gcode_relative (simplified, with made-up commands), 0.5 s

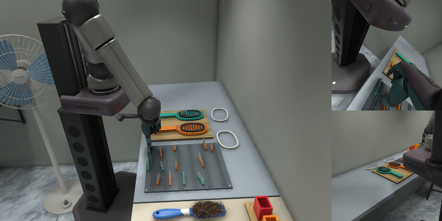R 289 -123 55, 0 0 -100, -36 93 0, 39, tips 15 9 124, 15 84 125, 7 44 74, -10 41 66, -21 39 60. Base. Camera 604 -876 647, -26 83 -49, 96 27 -6

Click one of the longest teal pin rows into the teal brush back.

G91 G1 X0.5 Y0.0 Z-0.4 A0.3 B-0.1 C0.0 S39.9
